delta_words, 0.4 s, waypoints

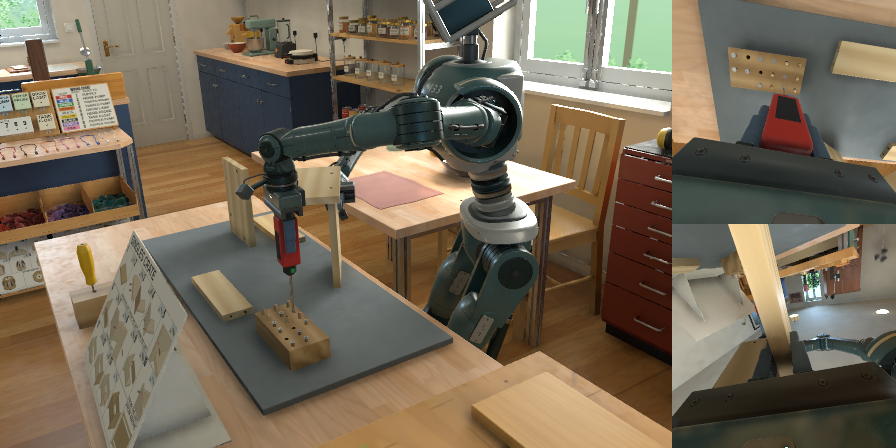R -33 545 1510, -2 1 -100, 100 -1 -2, 18. L -130 509 1192, 0 100 -1, -40 1 91, 42. Base. Camera 737, -2 37 93, 100 5 0

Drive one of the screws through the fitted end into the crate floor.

R down 2 near 1 tipaway 1 close 18 L down 2 near 2 tipaway 0 close 10 B500500500
